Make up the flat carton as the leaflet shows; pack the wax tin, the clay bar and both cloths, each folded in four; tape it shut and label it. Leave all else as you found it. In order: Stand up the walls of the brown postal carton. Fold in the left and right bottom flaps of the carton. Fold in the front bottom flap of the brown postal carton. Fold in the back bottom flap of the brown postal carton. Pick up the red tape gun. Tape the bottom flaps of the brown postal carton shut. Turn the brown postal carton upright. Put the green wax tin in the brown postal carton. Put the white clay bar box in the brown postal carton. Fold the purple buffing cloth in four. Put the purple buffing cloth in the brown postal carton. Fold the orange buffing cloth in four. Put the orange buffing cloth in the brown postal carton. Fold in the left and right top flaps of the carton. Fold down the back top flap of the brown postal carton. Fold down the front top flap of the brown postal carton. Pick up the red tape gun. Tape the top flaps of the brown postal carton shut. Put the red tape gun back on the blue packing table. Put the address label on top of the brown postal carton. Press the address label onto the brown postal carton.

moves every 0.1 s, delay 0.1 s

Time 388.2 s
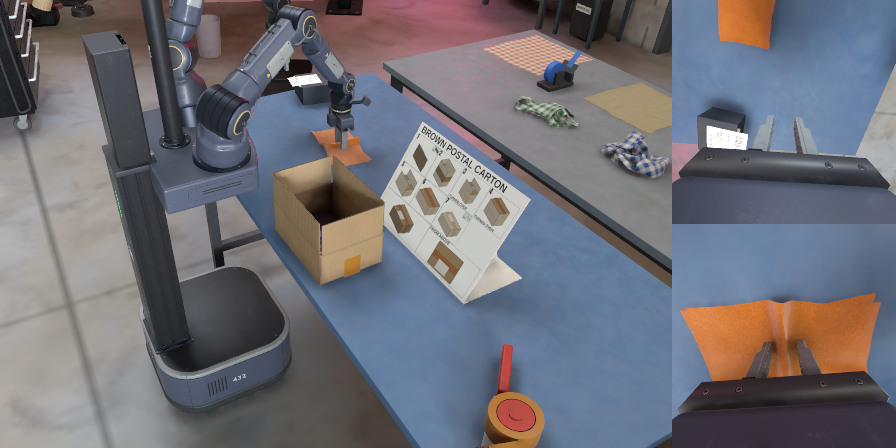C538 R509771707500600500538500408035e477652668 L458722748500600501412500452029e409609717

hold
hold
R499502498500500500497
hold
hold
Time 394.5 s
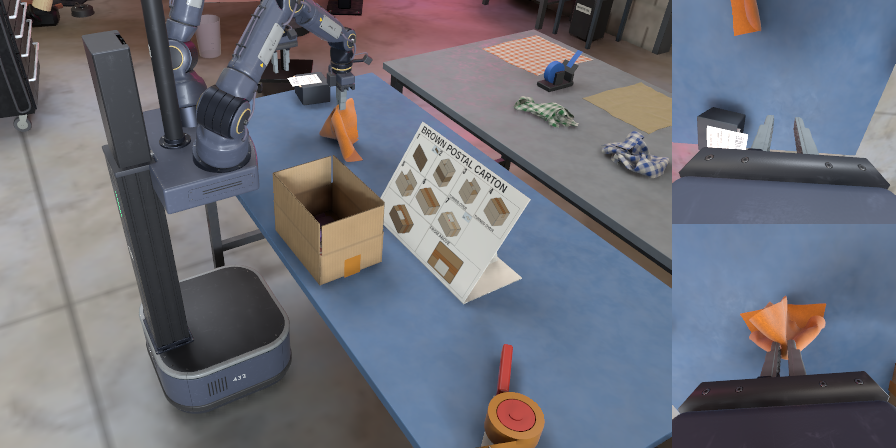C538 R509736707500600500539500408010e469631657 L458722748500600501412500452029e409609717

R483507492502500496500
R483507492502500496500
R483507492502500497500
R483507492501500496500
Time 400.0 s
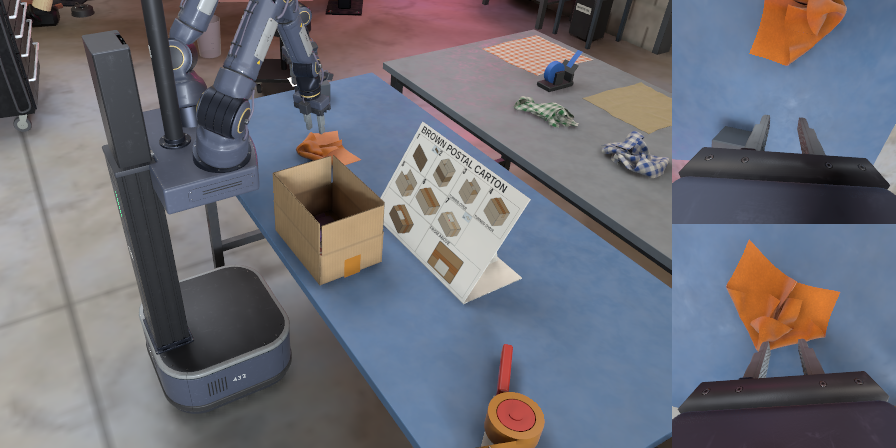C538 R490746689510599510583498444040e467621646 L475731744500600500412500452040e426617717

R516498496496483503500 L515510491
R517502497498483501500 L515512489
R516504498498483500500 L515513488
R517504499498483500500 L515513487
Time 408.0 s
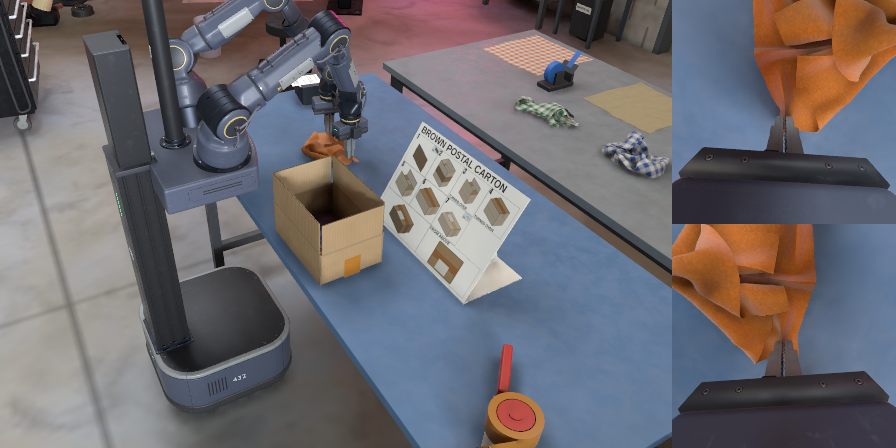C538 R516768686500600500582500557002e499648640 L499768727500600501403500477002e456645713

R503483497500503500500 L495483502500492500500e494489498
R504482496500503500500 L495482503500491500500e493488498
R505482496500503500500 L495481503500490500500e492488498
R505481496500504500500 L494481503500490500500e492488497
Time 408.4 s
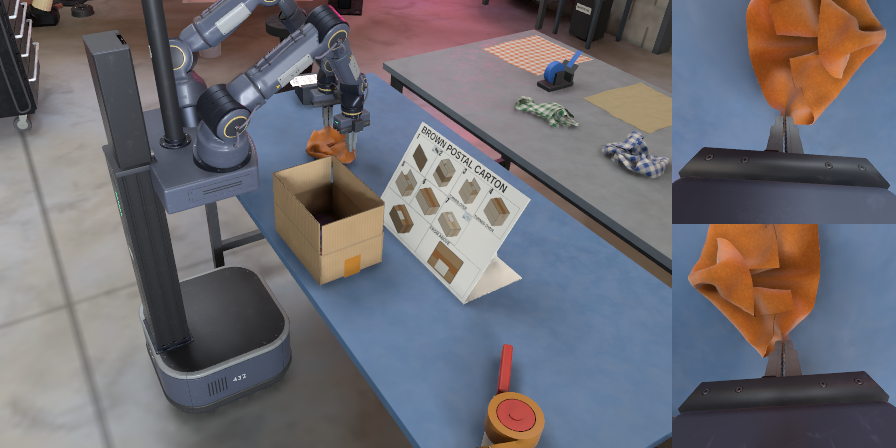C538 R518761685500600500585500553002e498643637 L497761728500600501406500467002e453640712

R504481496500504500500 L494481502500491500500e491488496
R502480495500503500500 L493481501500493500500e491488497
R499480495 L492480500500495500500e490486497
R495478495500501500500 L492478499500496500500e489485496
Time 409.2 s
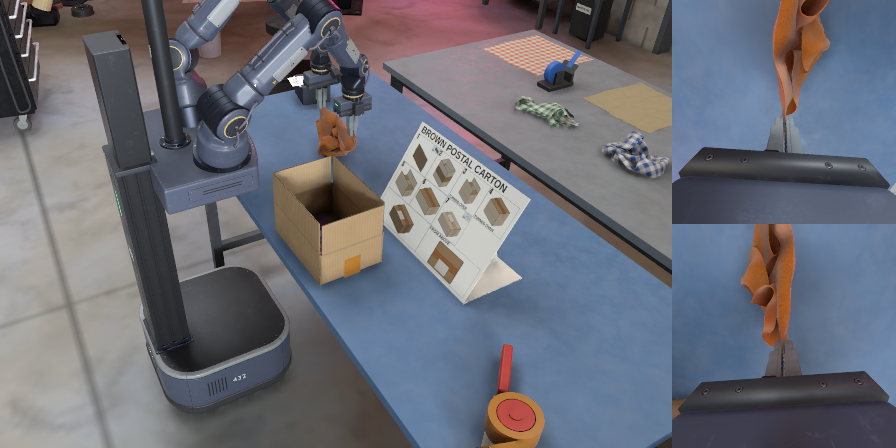C538 R518745681500600500588500548002e493632629 L492744728500600501412501452002e443627708

R491478495 L490478496e485486496
R491477494 L490477495e484486496
R491477494 L490477495e484486496
R490477493 L489478495e483488496
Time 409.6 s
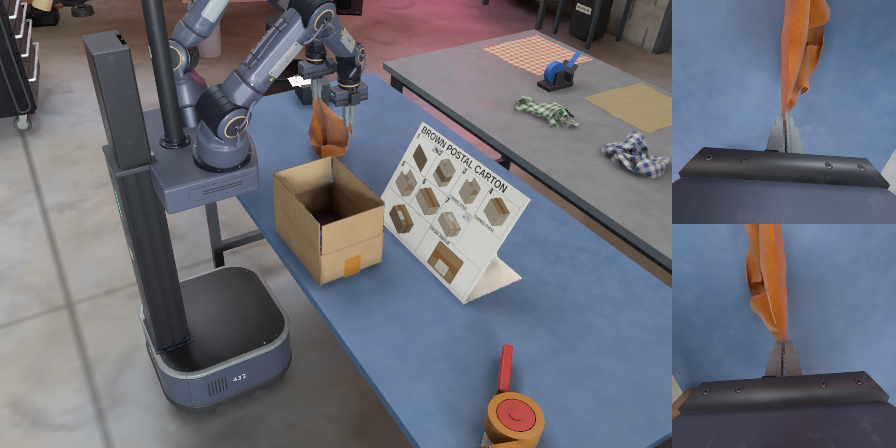C538 R514735679500600500588500548002e489626624 L488735726500600501412501452002e436621707

R489478493 L488478495e483488497
R488479493 L488479494e482488497
R487479494 L488479493e482488497
R487479493 L487479493e481489496
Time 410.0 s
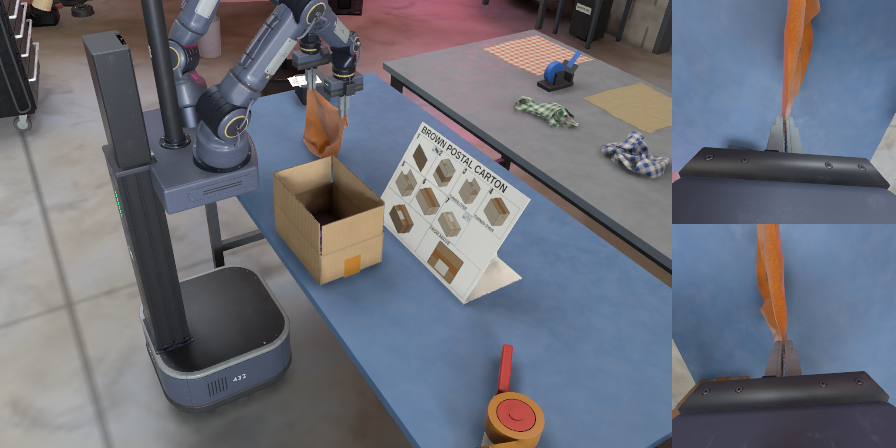C538 R510726676500600500588500548002e484621619 L484726724500600501412501452002e428615705

R487479492 L486479493
R486479492 L486480492
R486479493 L486480492
R487480493 L487480493
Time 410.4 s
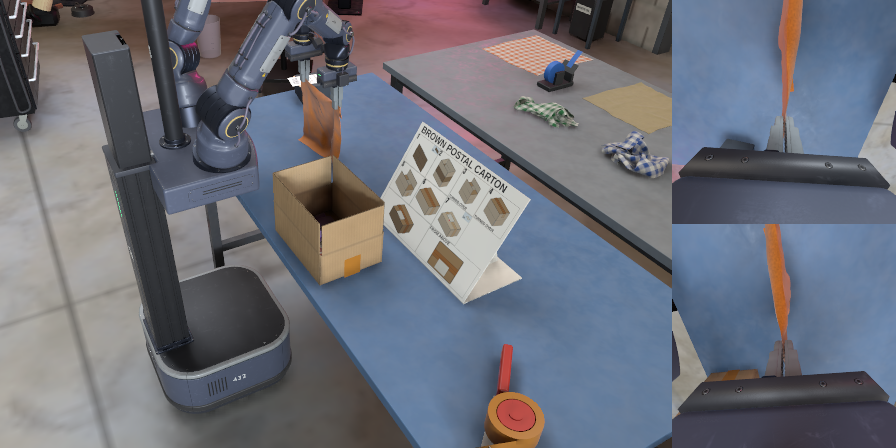C538 R505717673500600500588500548002e478616613 L478717721500600501412501452002e419610704

R487479493 L486479493
R487481493 L487481493
R491487495 L491487495
hold
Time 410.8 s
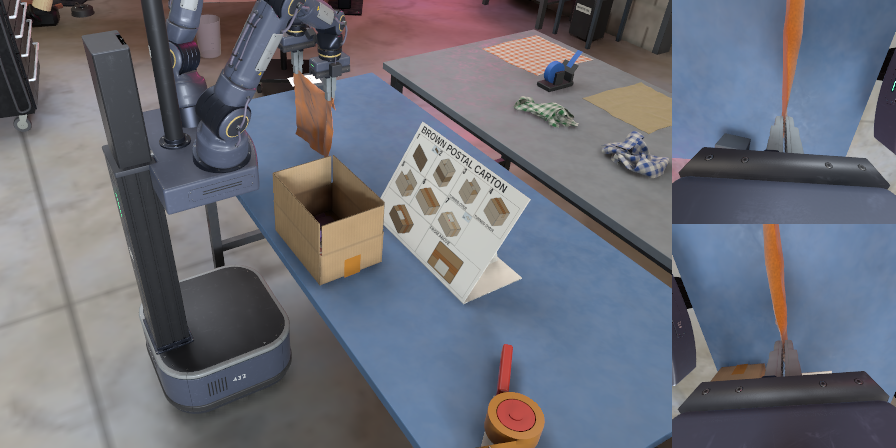C538 R500709671500600500588500548002e473612608 L473709718500600501412501452002e409607704

hold
hold
hold
hold
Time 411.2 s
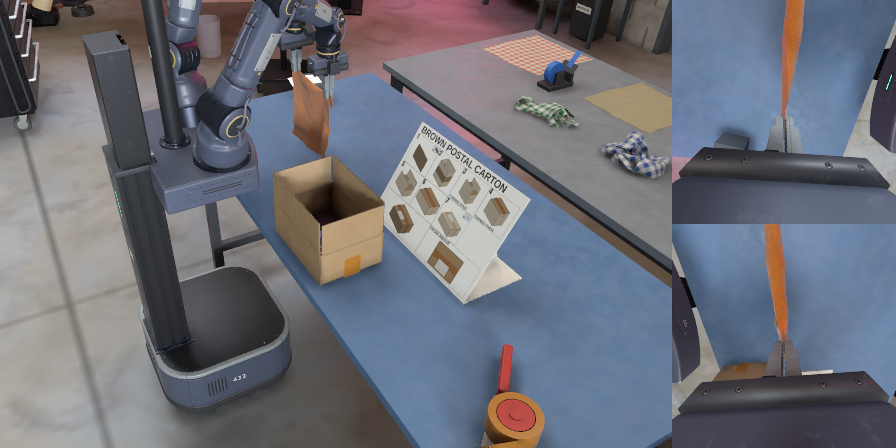C538 R499708670500600500588500548002e472612607 L473708718500600500412500452002e408606704

R498499500
L499499499
hold
hold
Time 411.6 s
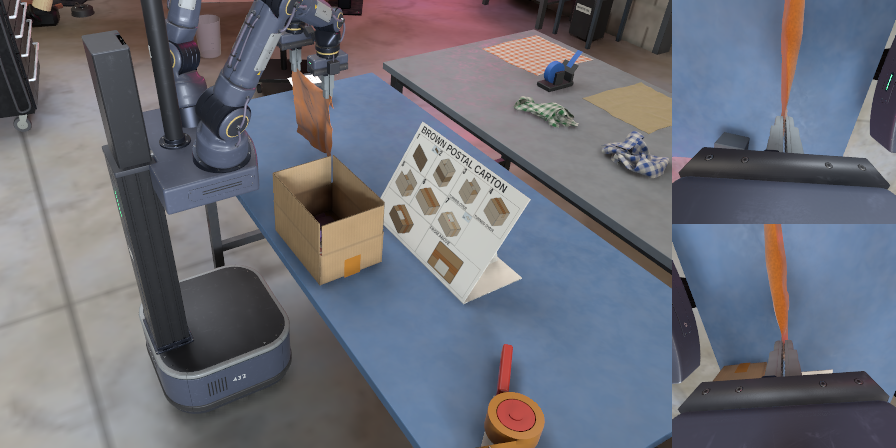C538 R499708670500600500588500548002e472612607 L473708718500600500412500452002e408606704

hold
hold
hold
hold
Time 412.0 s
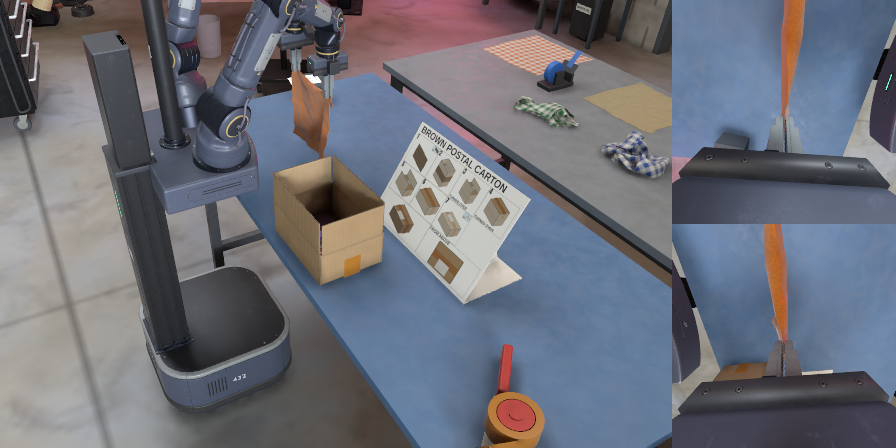C538 R499708670500600500588500548002e472612607 L473708718500600501412500452002e408606704

hold
hold
hold
hold
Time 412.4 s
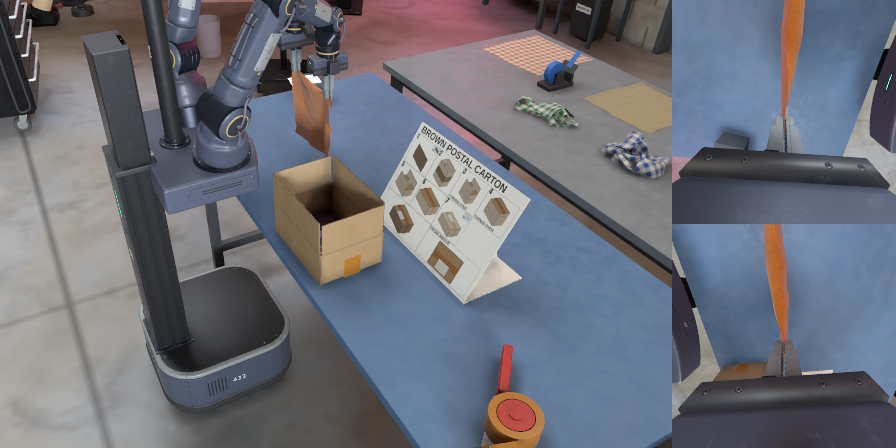C538 R499708670500600500588500548002e472612607 L473708718500600500412500452002e408606704

hold
hold
hold
hold
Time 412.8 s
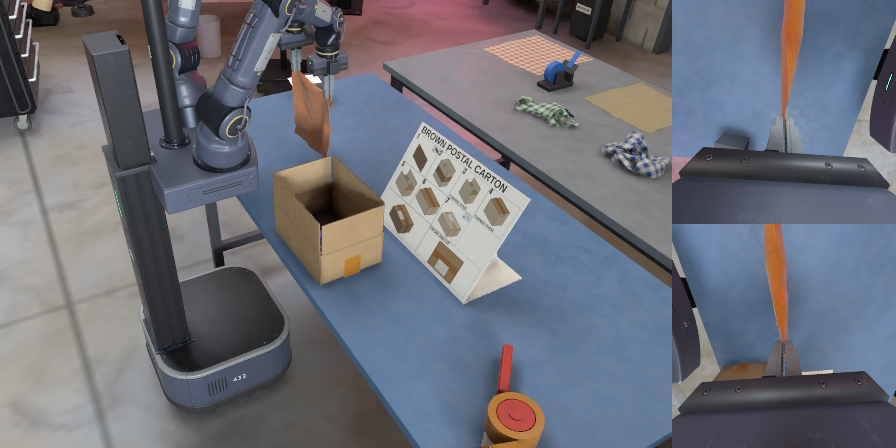C538 R499708670500600500588500548002e472612607 L473708718500600501412500452002e408606704

hold
hold
hold
hold
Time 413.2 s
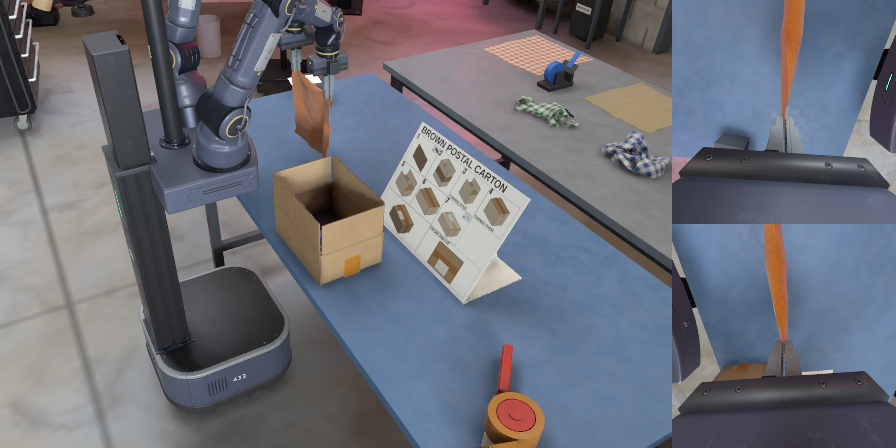C538 R499708670500600500588500548002e472612607 L473708718500600501412500452002e408606704

hold
hold
R499505500 L499505500
R499512500 L499511500
R499515500 L499515500
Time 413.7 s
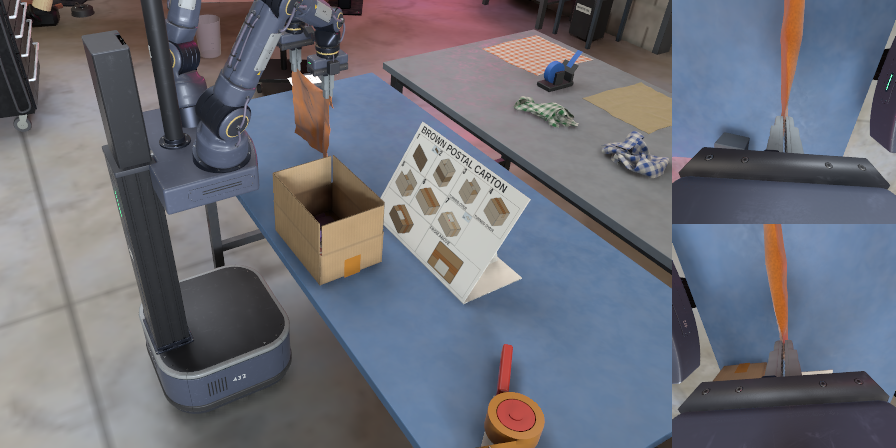C538 R499709671500600500588500548002e472612607 L473709718500600501412500452002e409606704

R500514500 L499515500
R503513501 L502513502
R507512504 L507512504
R510512505 L510511505
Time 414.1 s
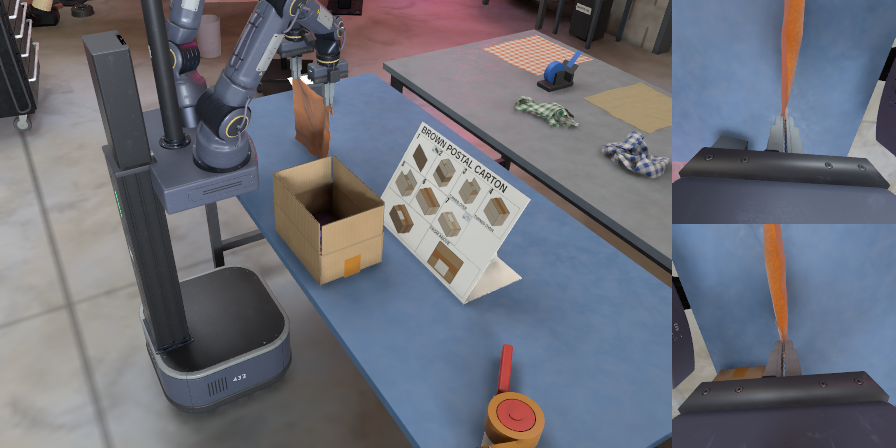C538 R499715671500600500588500548002e475614610 L473715718500600501412500452002e413608704

R510511506 L510511505
R509511505 L510511505
R510511506 L510511506
R511511506 L511511506e517508500
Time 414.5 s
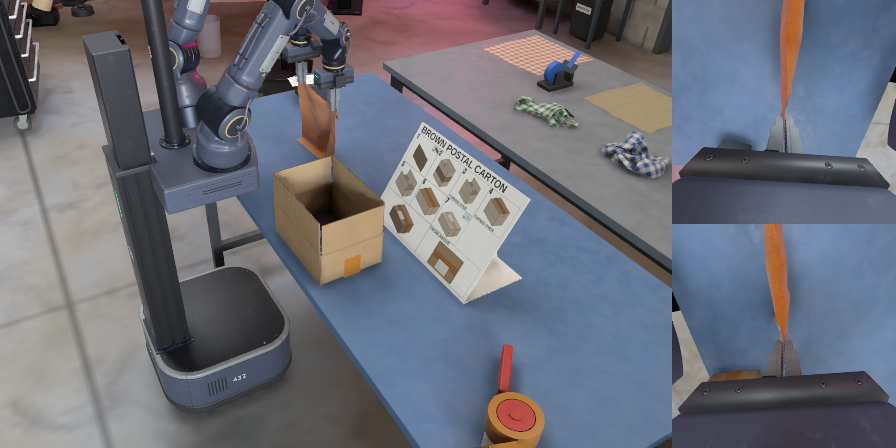C538 R504720673500600500588500548002e479616614 L478720721500600501412500452002e420611704

R513511508 L513511507e518509500
R514511508 L514511508e519511502
R514510508 L514510508e517511504
R514510507 L514510508500500499500e517511504
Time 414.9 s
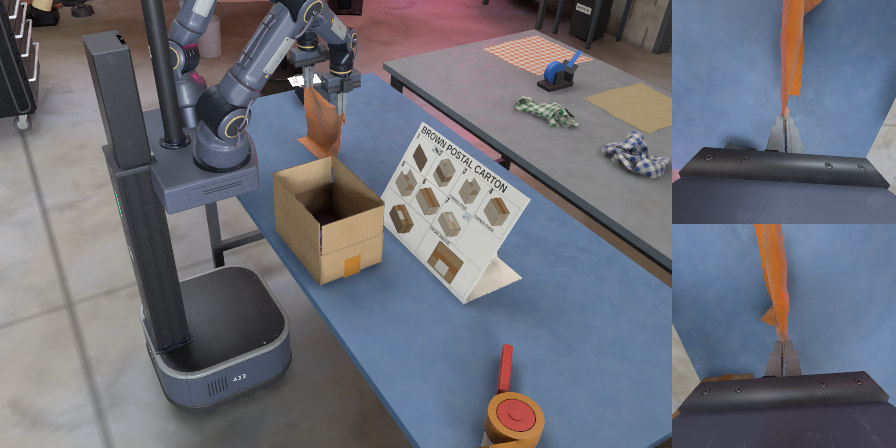C538 R509725676500600500588500548002e483620618 L483725724500600500412500452002e427614705

R513511507 L513511508
R513511508 L513511508
R514511508 L514511508
R514511508 L514511508
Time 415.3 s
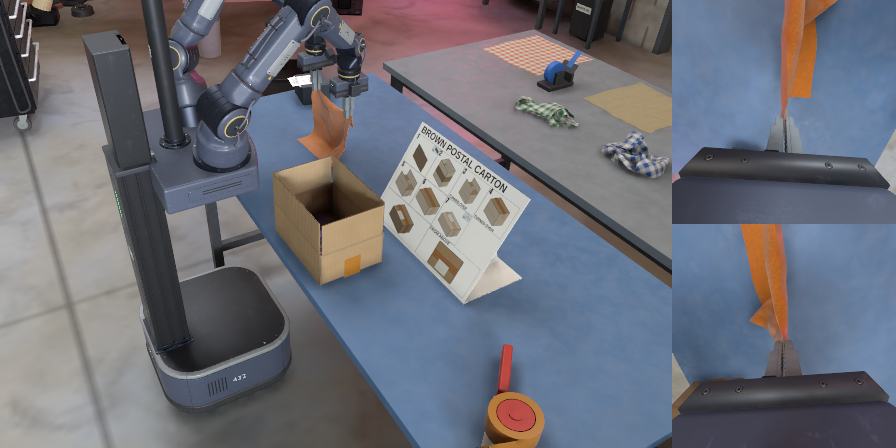C538 R515730680500600500588500548002e488625623 L489730727500600500412501452002e433619707

R514511508 L514511507
R514512508 L514512508
R515514508 L515513508
R515515508 L515514508
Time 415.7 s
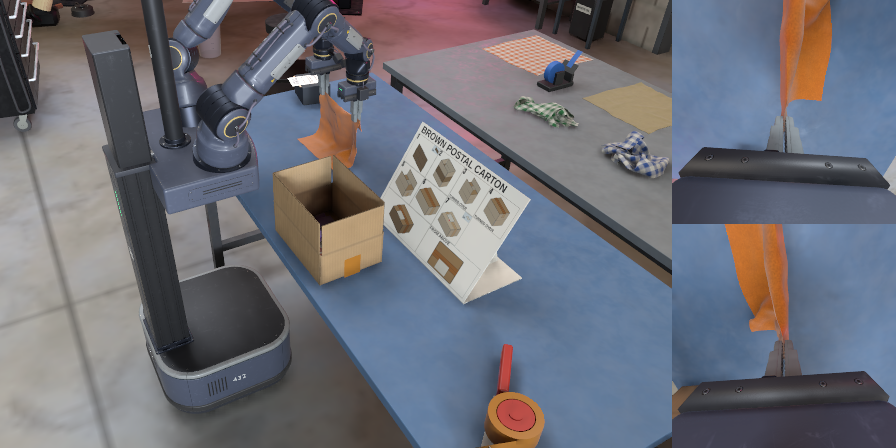C538 R522735683500600500588500548002e492630627 L495735730500600500412501452002e440624709

R515514508 L515515508
R514514508 L515515509
R515514509 L515515509
R515515509 L515514509
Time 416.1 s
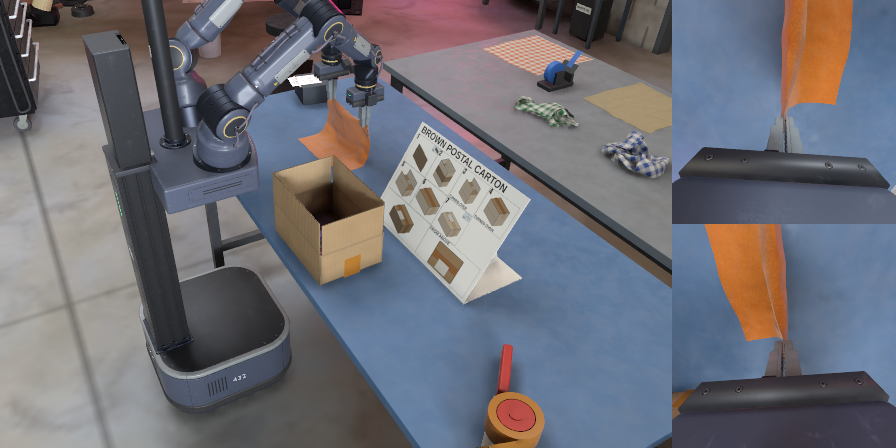C538 R528741687500600500588500548002e496637631 L502741734500600500412500452002e446631711

R514514509 L515514508
R514514508 L514514508
R514514508 L514514508
R513514507 L513513507
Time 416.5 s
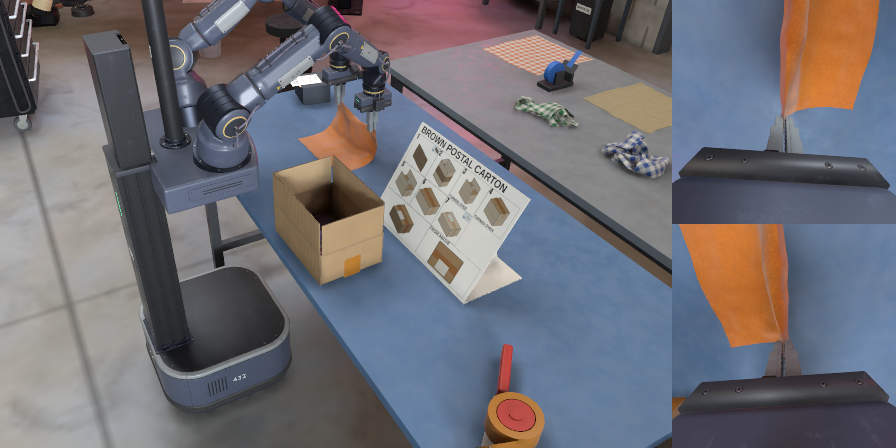C538 R535747690500600500588500548002e499645635 L509747738500600500412500452002e451639714

R511512506 L511512506
R510512505 L510512506
R509511505 L509511505
R509511505 L509511505
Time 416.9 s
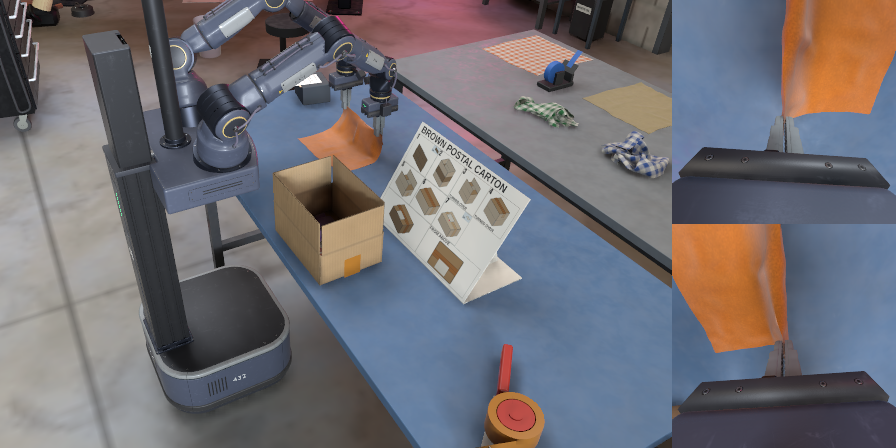C538 R540753693500600500588500548002e502652639 L514753741500600500412501452002e456647716

R509511506 L510512505e510521501
R510512506 L510512506
R510512506 L510512506
R509512505 L509511506
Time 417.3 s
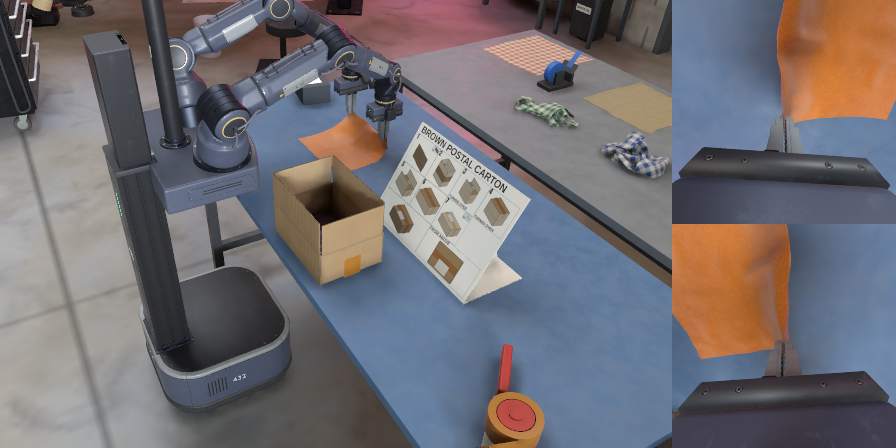C538 R544758696500600500588500548002e504659642 L518758743500600500412500452002e459654717

R509511505 L509511505
R508510504 L508509505
R507507504 L507508504
R506506504 L506507503
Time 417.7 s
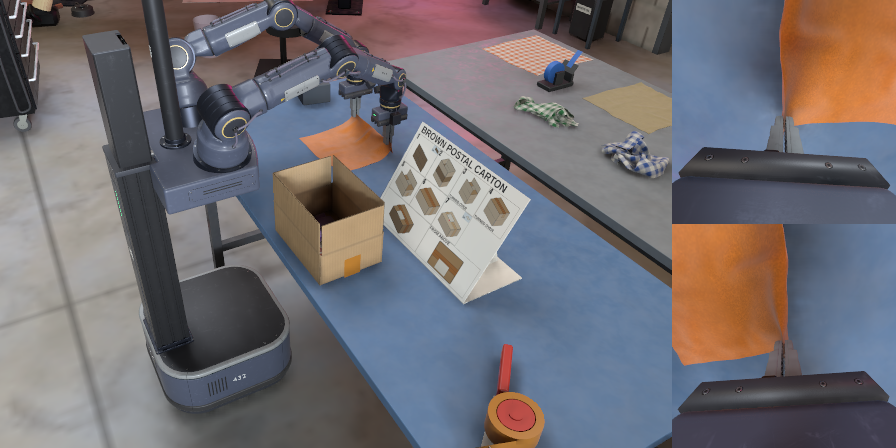C538 R548763698500600500588500548002e505666644 L522763745500600500412501452002e461661718

R506506503 L506506503
R506507503 L506506504
R505506503 L506505503
R503503502 L503504502
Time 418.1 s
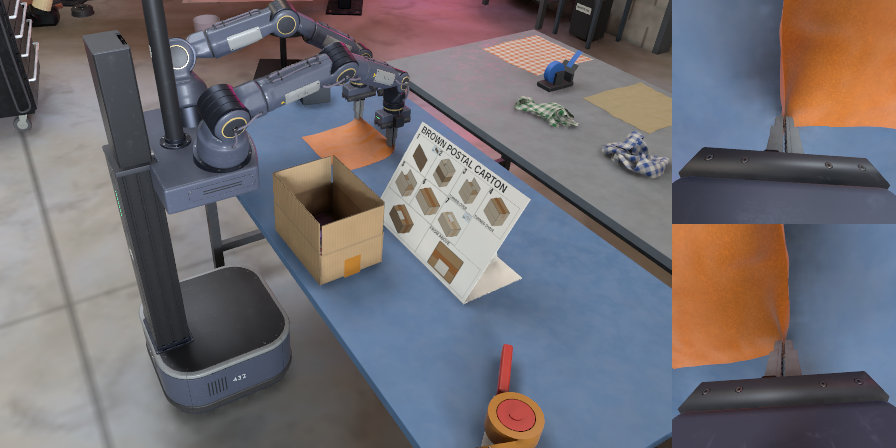C538 R551766700500600500588500548002e505672646 L525766747501600500412501452002e462667720

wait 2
R499499499
hold
R499500499
R498502499 L498502499
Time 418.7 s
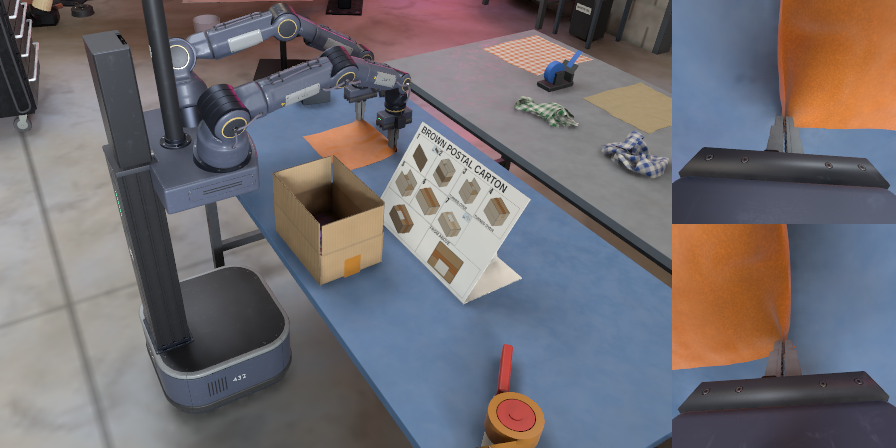C538 R553767700500600500588500548002e505674647 L527767748501600500412501452002e463670720

R497505499 L497505498
R497506498 L497507498
R497506498 L497506499
R498505498 L497505499
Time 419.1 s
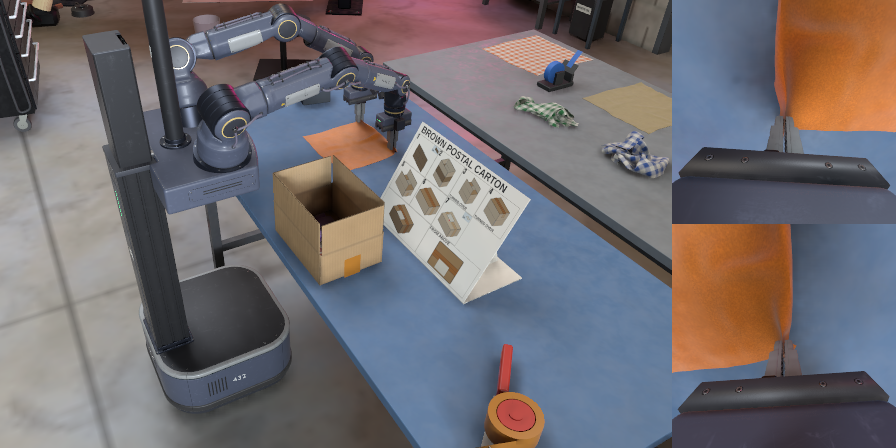C538 R552769700500600500588500548002e505675647 L526769747501600500412501452002e463670720

R498506499 L498504499
R499505499 L499503499
R499503500500500500510 L500502500500500500510
R500502500500500500506 L500502501500500500506
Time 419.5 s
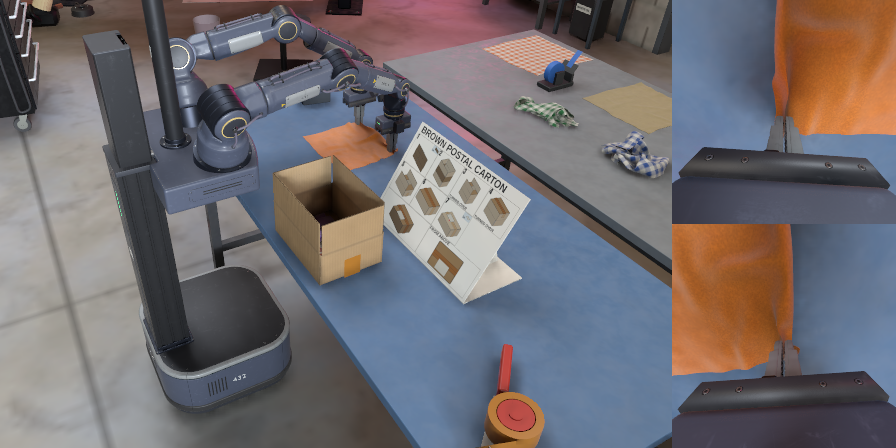C538 R552771700500600500588500548002e505676647 L526771747501600500412501452002e463671720

R501502501500500500511 L502501501500500500511
R502502501 L503500501
R503502501500500500517 L502500501500500500513
R502502501 L502500502
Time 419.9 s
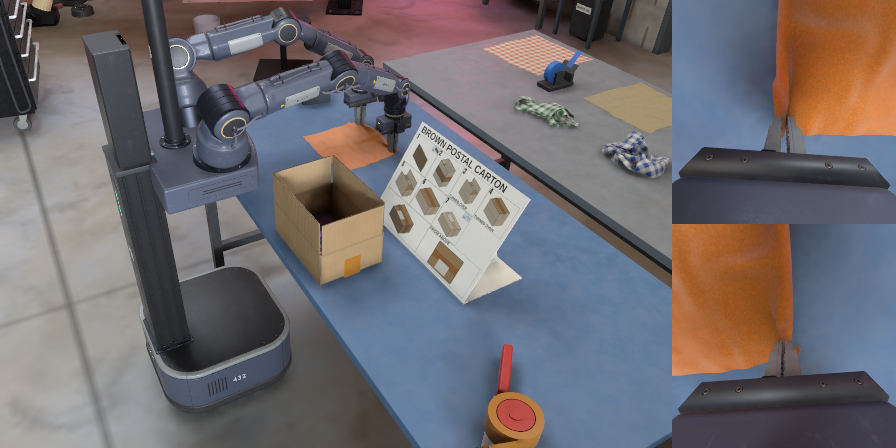C538 R553771700500600500588500548002e505678648 L527771748500600500412501452007e463674720

R502502501500500500511 L502500502500500500517
R502502501 L503500502
R502502501500500500507 L502500501500500500506
R502502501 L503500501
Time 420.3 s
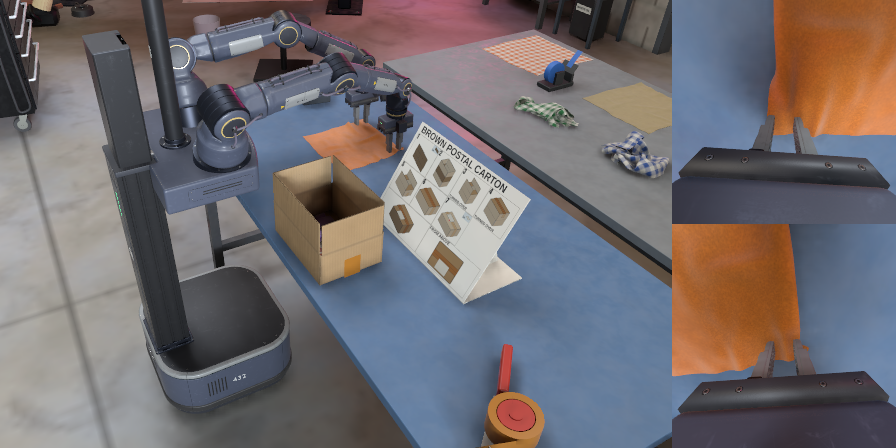C538 R554771701500600500588499548026e505680649 L528771748500600500412500452026e464676721

R502502501500500500507 L502500501500500500507
R502502501 L503500502
R502502501499500501506 L503500502500500500507
R502501501 L503500502
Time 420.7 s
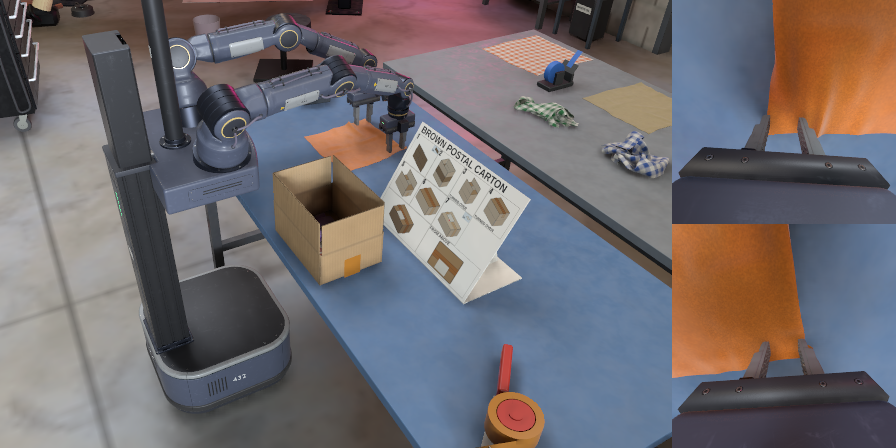C538 R556771702501600501588499548039e504683650 L529771749500600500412500452039e464679721

R501500501500500500503 L502499501
R500494500 L501492501
R498487499 L499485500500500499504
R498480499 L499479499
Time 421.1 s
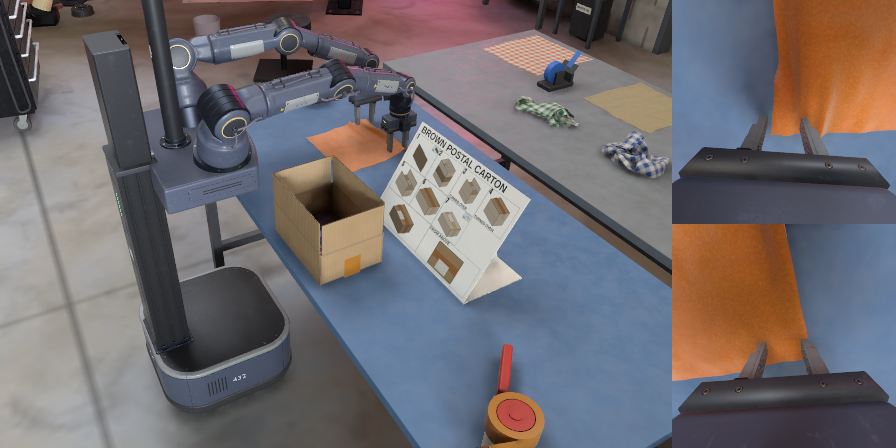C538 R557771703500600500588500548048e504685651 L531771750500600500412500452046e464681722

R498480499 L498481499
R499487499 L499487499
hold
hold
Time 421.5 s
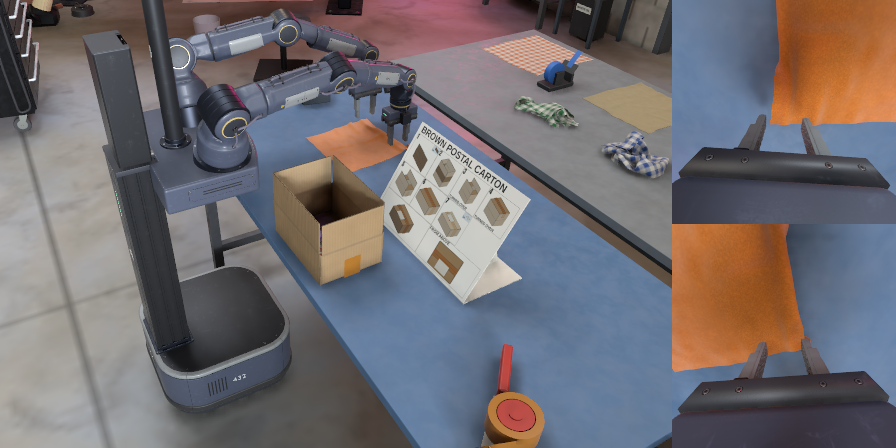C538 R557764703500600500588499548048e504679650 L531764750501600500412501452050e463674722

hold
R491499495500499500500 L491499492500499500500
R484499490500498500500 L483499484500498500500
R480498487500497500500 L479498480500497500500
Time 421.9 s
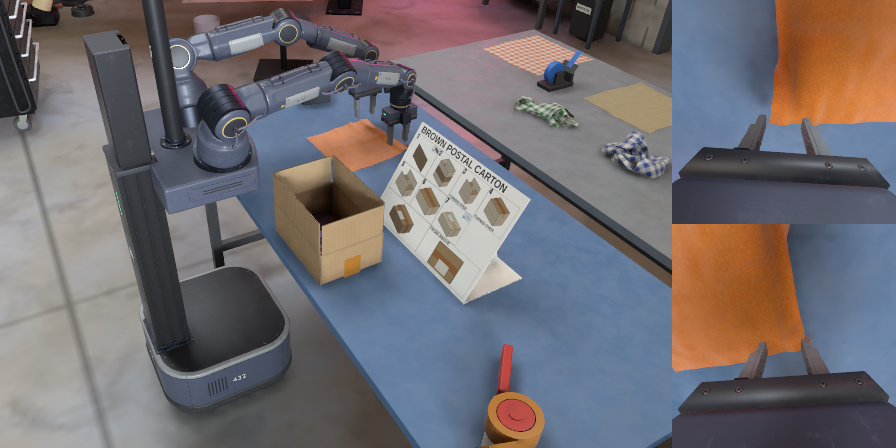C538 R556765702500600500587500549048e504677649 L530764749500600500412500452050e463672721

R480499487500497500500 L478499480500497500500
R480499487500497500500 L478500481500497500500
R481499488500498500500 L479499481500497500500e498480485
R480499488500498500500 L479499480e498482484
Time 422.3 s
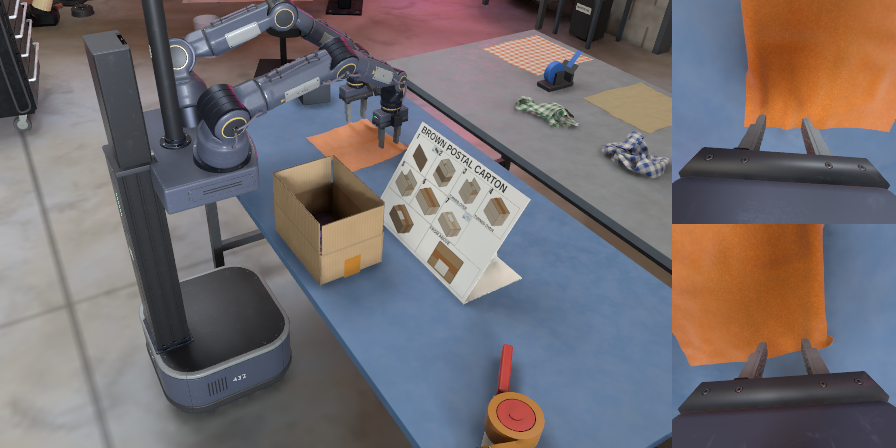C538 R548764697500600500585500552048e505666644 L521764741501600500415501448050e461660717

R481500488500498500500 L480500481500498500500e497484488
R485504491500498500500 L484504487e498493495
R490508494 L490508492e501501498
R493511496 L493512496e503506500
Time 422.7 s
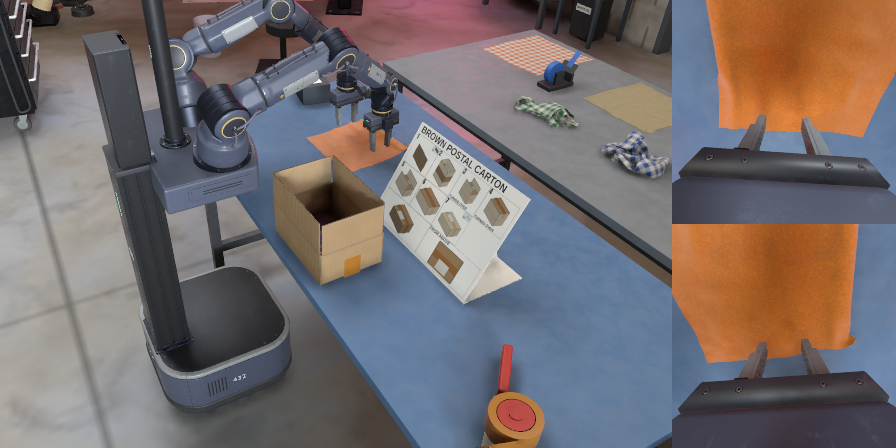C538 R541765693500600501584499555048e504659641 L514765734501600500416501445050e460652712

R494510496 L494511496e503506501
R496509497 L495509497e502506501
R498506498 L498506499e502506501
R499504500 L499504500e502506501
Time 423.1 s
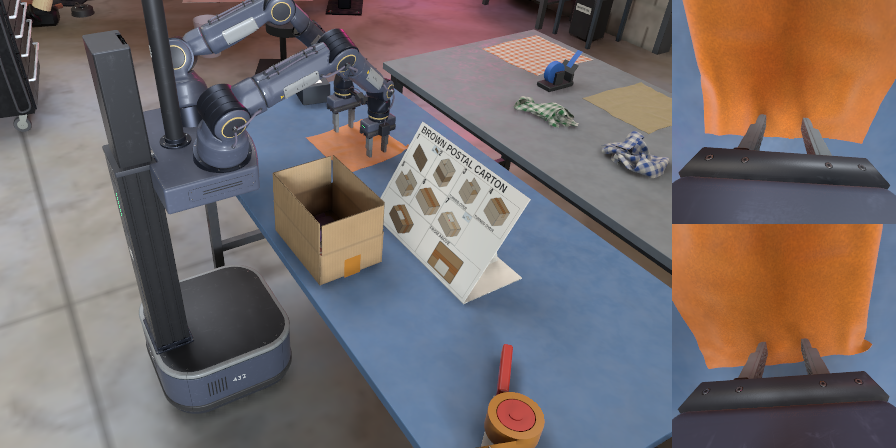C538 R539769691500600500584500555048e505661641 L512769733501600500416501445050e460654711

R499504500 L499504500e502506501
R499505500 L499504500e502506501
R499504499 L499503500e502505501
L499502499e502504501
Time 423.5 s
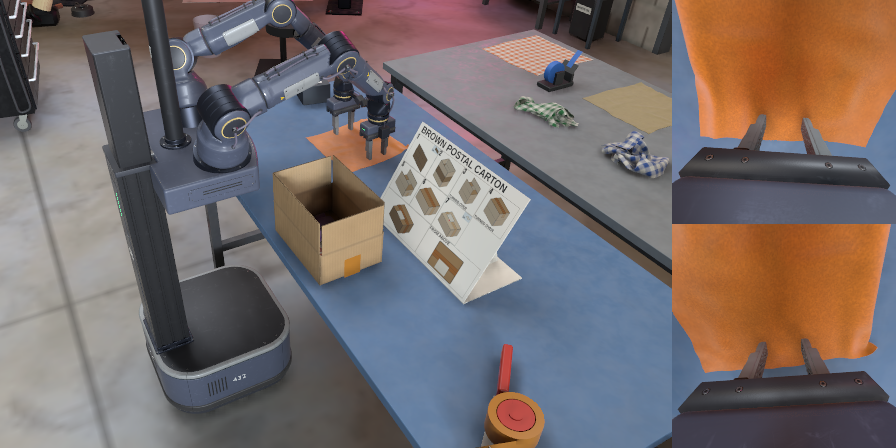C538 R539772691500600500584500555048e505662641 L512771733501600500416501445050e461656712

Le502504501
R499502500500500500503
hold
hold
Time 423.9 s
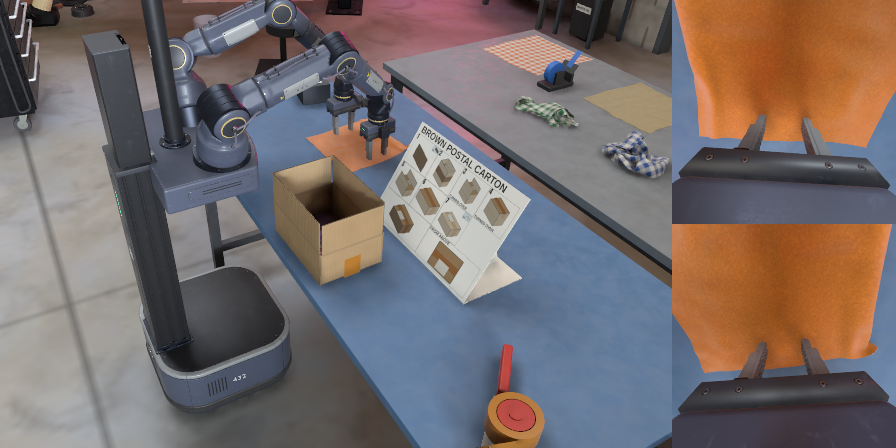C538 R539772691500600500584500555048e505662641 L512772733501600500416500445050e461656712

hold
R498502499500500500497
hold
hold
R499502499500500500497 L499502499500500500496
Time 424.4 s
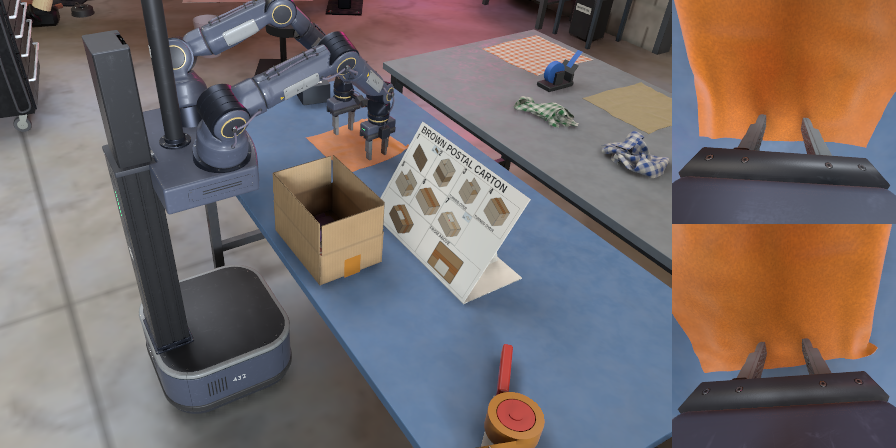C538 R539772691500600500584500555048e505662641 L512772733500600500416500445050e461656712

hold
hold
hold
R499502499500500500497 L499502500500500500496
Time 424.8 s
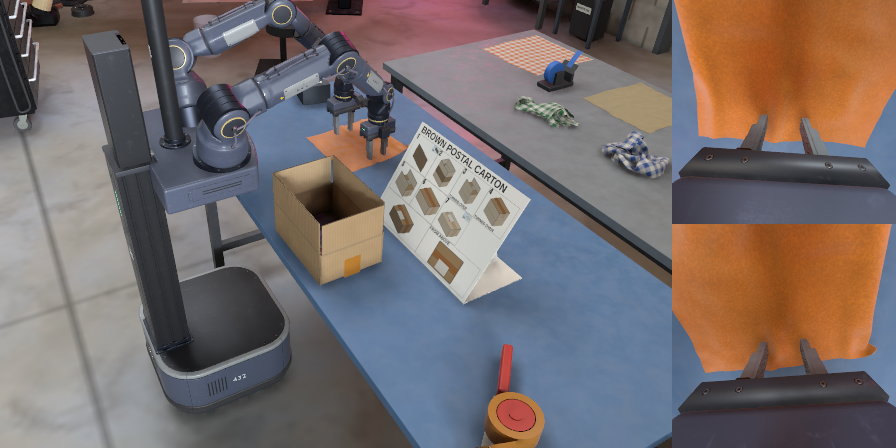C538 R539772691500600500583500555045e505662641 L512772733500600500416500445046e461656712

hold
hold
hold
R499503499500500500497 L499502500500500500497
